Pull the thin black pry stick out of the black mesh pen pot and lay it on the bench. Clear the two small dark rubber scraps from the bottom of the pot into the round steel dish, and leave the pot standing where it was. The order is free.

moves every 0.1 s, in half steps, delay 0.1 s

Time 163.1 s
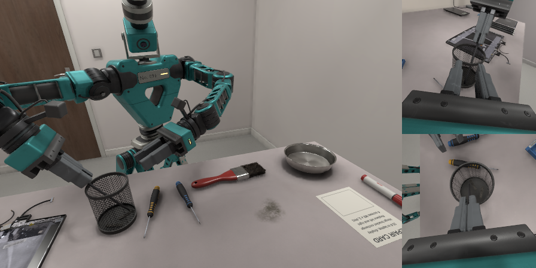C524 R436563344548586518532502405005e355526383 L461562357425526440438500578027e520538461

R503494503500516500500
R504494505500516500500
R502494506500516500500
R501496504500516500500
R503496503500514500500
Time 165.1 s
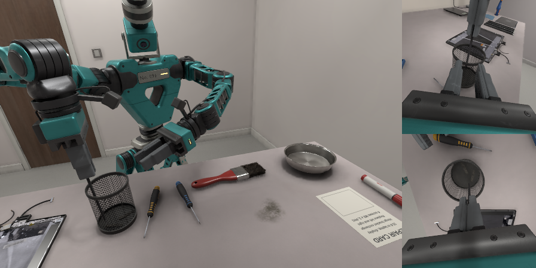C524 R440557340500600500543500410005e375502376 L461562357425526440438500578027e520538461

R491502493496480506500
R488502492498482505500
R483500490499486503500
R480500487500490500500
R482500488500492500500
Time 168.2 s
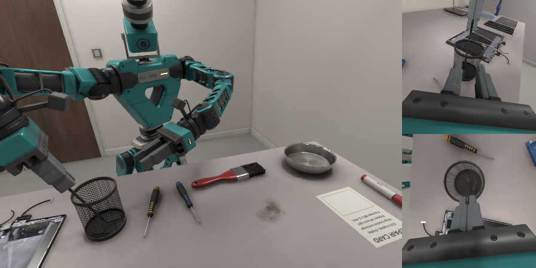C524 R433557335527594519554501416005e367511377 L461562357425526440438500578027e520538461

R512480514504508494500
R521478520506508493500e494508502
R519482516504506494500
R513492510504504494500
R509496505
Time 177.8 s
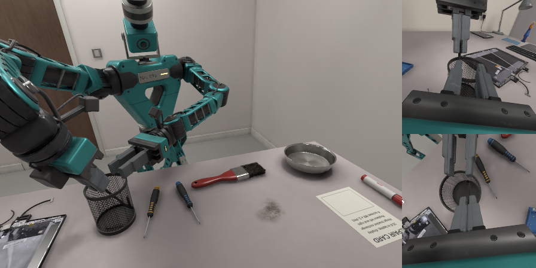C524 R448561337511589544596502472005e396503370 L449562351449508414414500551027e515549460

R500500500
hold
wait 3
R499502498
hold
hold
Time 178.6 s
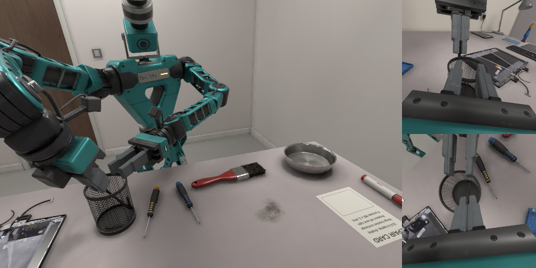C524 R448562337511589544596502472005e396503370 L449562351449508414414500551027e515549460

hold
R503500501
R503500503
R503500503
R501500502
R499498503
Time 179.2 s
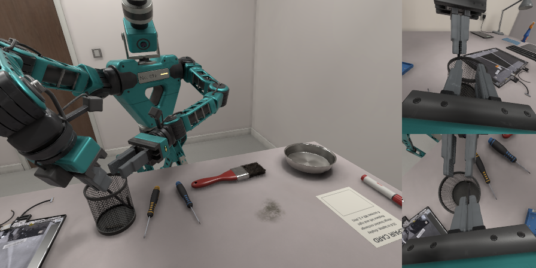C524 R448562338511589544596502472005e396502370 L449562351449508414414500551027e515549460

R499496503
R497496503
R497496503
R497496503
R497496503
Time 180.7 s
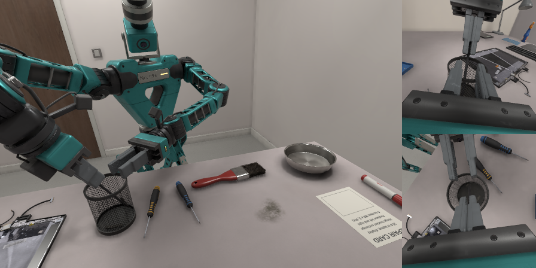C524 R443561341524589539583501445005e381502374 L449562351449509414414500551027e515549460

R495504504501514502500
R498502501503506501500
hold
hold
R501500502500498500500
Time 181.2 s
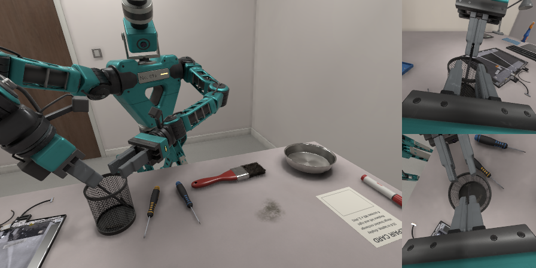C524 R442561341527589538579502439005e378503374 L449563351449509414414500551027e515549460

hold
R499502498503498497500
R498502494507496495500
R500502494507496495500
R500500496506496498500
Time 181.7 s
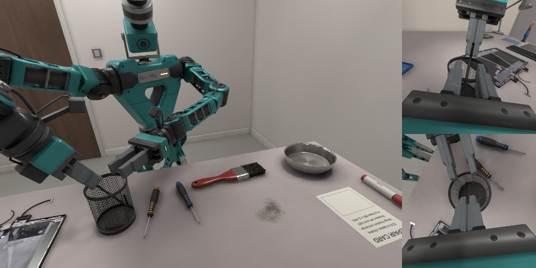C524 R442562341528587541581502441005e379504374 L449563351449509414414500551027e515549460

R500496496506496498500
R499494496505500496500
R499494496505500496500
R496496495505500496500
R498496494505500496500
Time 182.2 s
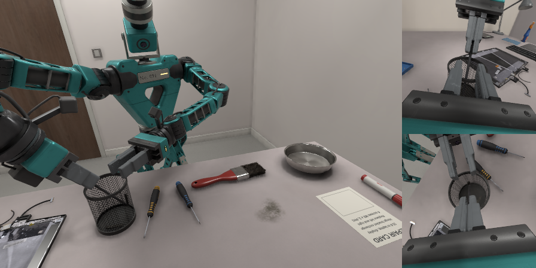C524 R442560339529584545582502442005e381504373 L449562351449509414414500551027e515549460

R495494493507500495500
R495494493507500497500
R497494493507500497500
R497494493507500495500
R495496493507500495500
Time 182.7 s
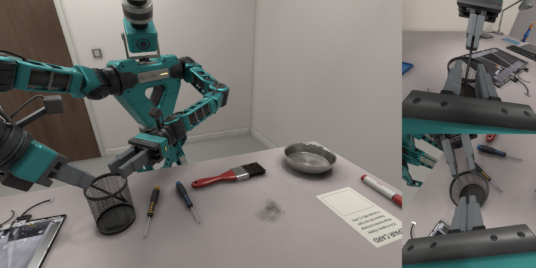C524 R440558337533579551582502443005e383506372 L449562351449509414414500551027e515549460

R495496493507500495500
R497496493507500495500
hold
R499498498
hold
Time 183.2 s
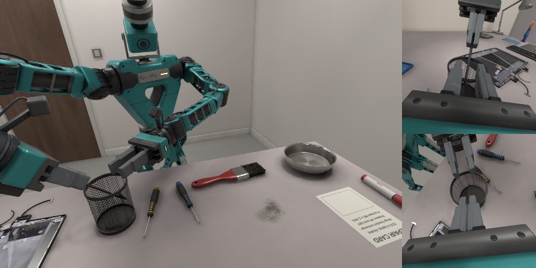C524 R440558336535577554582502443005e385507371 L449562351449509414414500551027e515549460

hold
R499498498502500499500
R497496499
R497494499502500499500
R499492498504500499500
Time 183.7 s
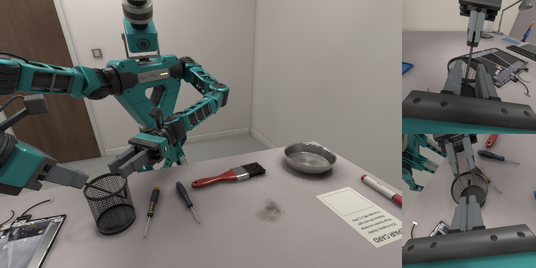C524 R439556336536576555582503443005e385507371 L449562351449509414414500551027e515549460

R499490498504500499500
R499488498504500499500e509492501
R499486498e507490501
R500488500e503494501
R500488500
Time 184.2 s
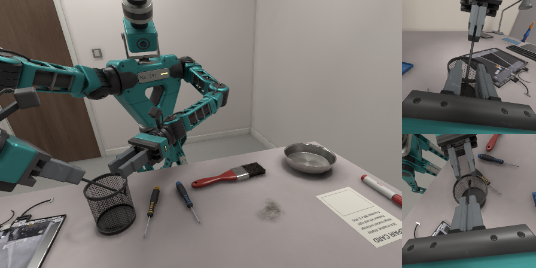C524 R439553336536574556582503443005e387506371 L449563351449509414414500551027e515549460

R500488500
R500488500
R500488500501500497500
R502486499
R500486500
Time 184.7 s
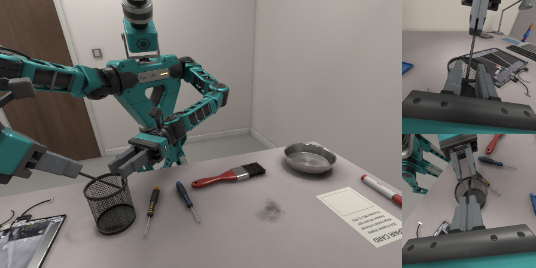C524 R439550336537574556582502443005e387505371 L449563351449509414414500551027e515549460

R501486502
R501488502
R501488502
R500486500
R502486499
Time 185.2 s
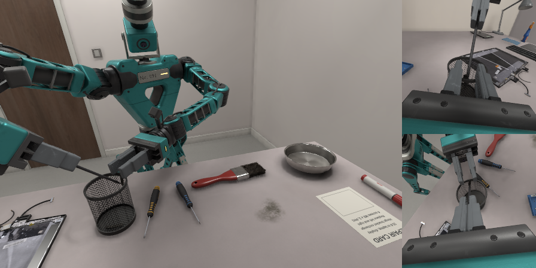C524 R439546336537574556582502443005e387503372 L449563351449509414414500551027e515549460

R502488499
R501488502
R500488500
R500492500
R500496500
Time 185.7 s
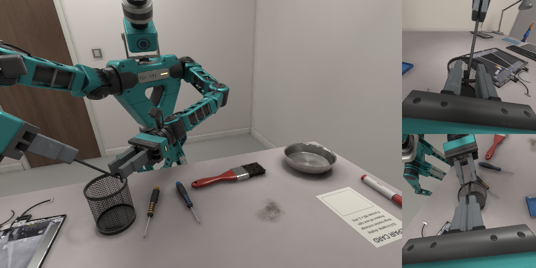C524 R439542336537574556582502443005e388502372 L449563351449509414414500551027e515549460

R500496500
hold
hold
hold
L501504497500500500495
L505504496
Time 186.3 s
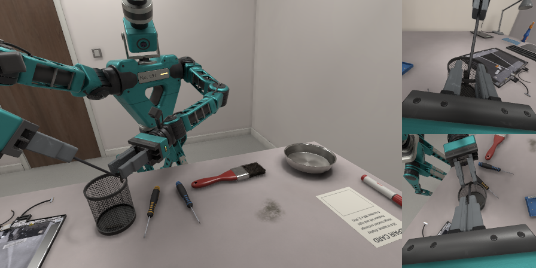C524 R439542336537574556582502443005e388502372 L449562351449508414414500551027e515550460

hold
L506504498502500499495
L506504498
hold
hold
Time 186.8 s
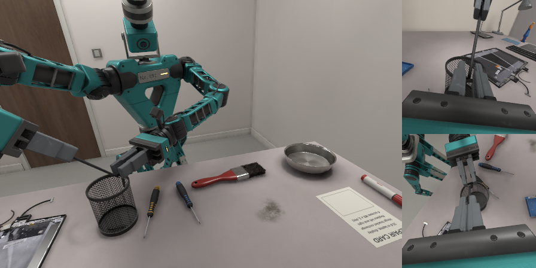C524 R439542336537574556582503443005e388502372 L450563350449509415414500552017e515549460

L502504499500498500495
hold
L504504499502500499497
hold
L504504499499500498497
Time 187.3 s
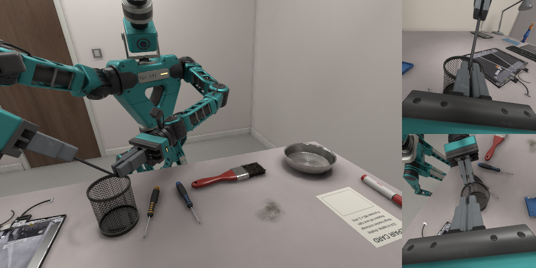C524 R439542336538574556582502442005e388502372 L449563350449509415414499551008e515549460

hold
hold
L506504498502498499500
hold
hold
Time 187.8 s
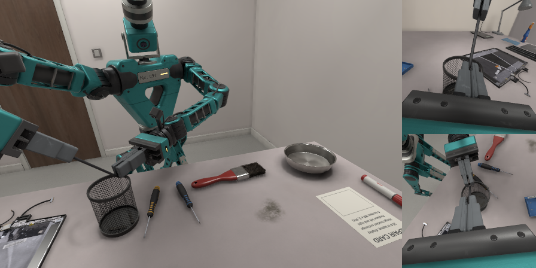C524 R439542336538574556582502442005e388502372 L449563350449508415414500551005e515549460

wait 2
L504502499500498500517
L502500499
L500498500
L496496501
L501494502
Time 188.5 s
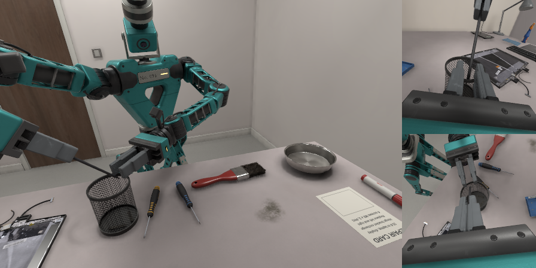C524 R439542336537574556582503443005e388502372 L449562350449508414414500551022e515549460

R500500500498500501500 L505492507
R502502499497500503500 L510490515
R503504501493500505500 L516488524
R505510502488500507500 L518490529
R503518501483500511500 L518492529
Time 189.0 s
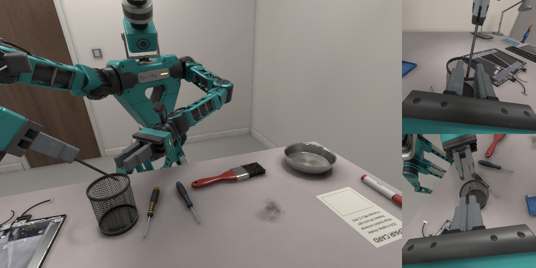C524 R440543336534578552582503443005e387501373 L453559355450508414414500551022e521545463

R503528503479500513500 L512496519
R505534507477500513500
R506538510477500513500
R506538510481500512500
R507534508485500510500
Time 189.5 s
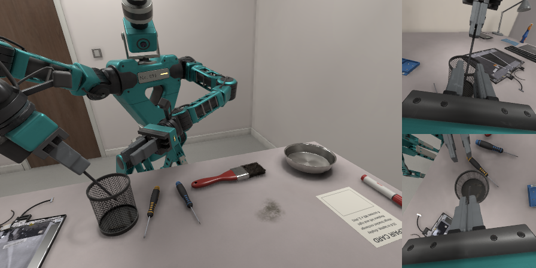C524 R441554338522591534582501442005e382497375 L454559358449508414414500551022e524545465

R506526509489500509500
R504512505
hold
hold
hold
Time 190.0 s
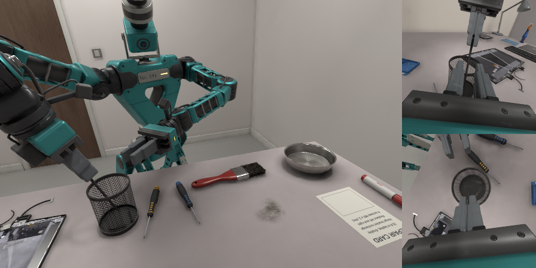C524 R442556339520593531582502442005e381497376 L454559358449508414414500551022e524545465

R501500504490510506500
R500500504480518515500
R499498503477522518500
R498502501477522518500
R498504501480522519500
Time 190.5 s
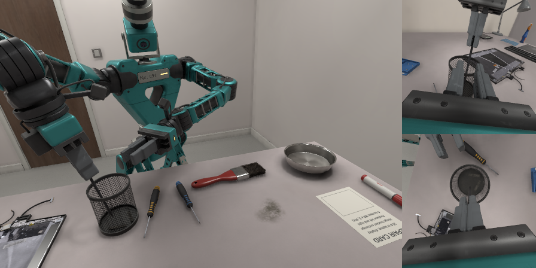C524 R442556340511599512572501430005e379491379 L454559358449508414414500551022e524545465

R499504503481522518500
R500504500486522514500
R499504496492520507500
R493502492497512503500
R487500490
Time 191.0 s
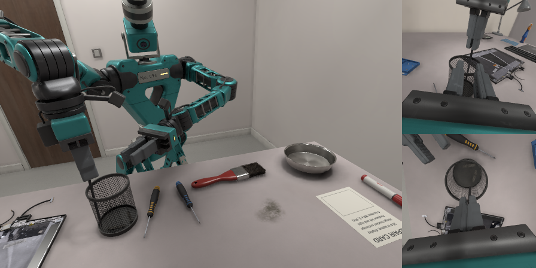C524 R441557339501600501558500418005e383486382 L454559358449508414414500551022e524545465

R485500489
R485500489
R487500488
R487500490
R488500492
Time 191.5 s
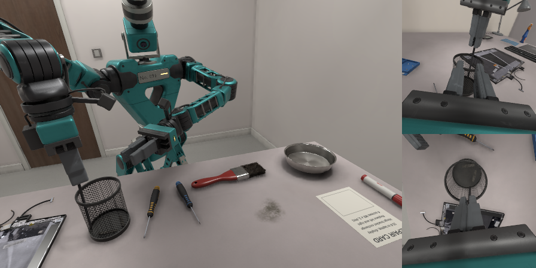C524 R437557336501600501558500418005e380487381 L454559358449508414414500551022e524545465

R491500493
R496496495504502494500
R504494499510506487500
R513494501514508481500
R520498501517508478500
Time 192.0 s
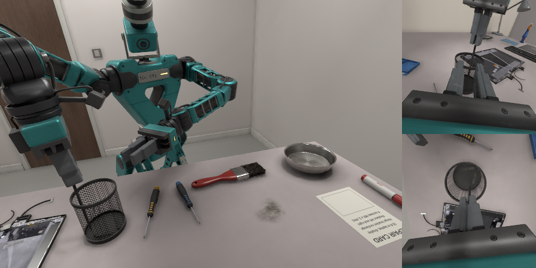C524 R437556335510599507554500416005e378490380 L454559358449508414414500551022e524545465

R524502501515508479500
R523506504513508480500
R521508504508508484500
R514508503505506491500
R507504501503502497500
